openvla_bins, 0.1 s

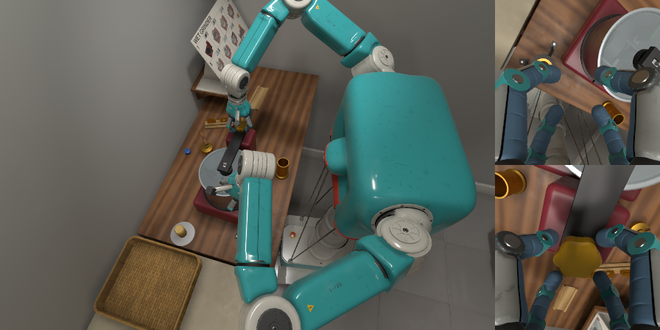R -26 -149 980, 6 53 85, -69 -59 41, 51, tips 0 -32 123, 32 0 123, 0 32 123, -32 0 123. L -30 87 752, -23 39 89, -86 -51 0, 46, tips 0 30 123, 30 0 123, 0 -30 123, -30 0 123. Base. Camera 1885, -5 -52 -85

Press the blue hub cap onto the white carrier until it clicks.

129 119 123 128 122 132 159 128 128 128 128 128 128 128 128 129 128 128 128 128 128 128 128 128 128 93 128 128 128 128 128 128 128 128 128 128 128 128 128 128 128
